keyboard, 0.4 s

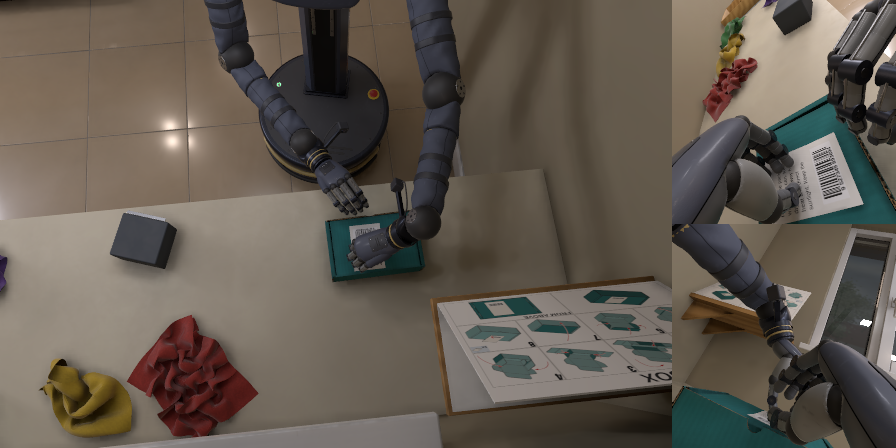R 64 1168 345, 60 39 -70, 13 -91 -40, 16, tips 15 31 124, 21 62 125, 4 62 125, -12 63 122, -27 65 109. L 76 1190 234, -1 100 -1, 95 2 30, 18, tips 16 -31 123, 21 -64 125, 4 -65 124, -13 -65 122, -28 -67 109. Base. Camera 1279, 0 97 24, 100 0 0

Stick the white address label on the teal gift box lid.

R> a1 r4 w3 L> r8 z8
